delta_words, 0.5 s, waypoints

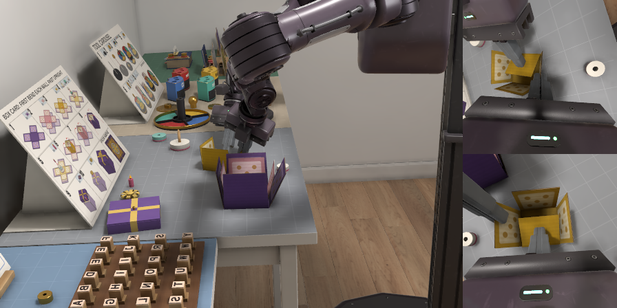R -46 538 1363, -24 82 -52, -91 0 41, 0. L -2 513 1305, -19 86 46, 84 39 -38, 0. Base. Camera 568, -2 37 93, 100 6 0

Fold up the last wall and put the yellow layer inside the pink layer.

R left 2 down 12 near 7 tipaway 0 L right 0 tipaway 0 B500500500
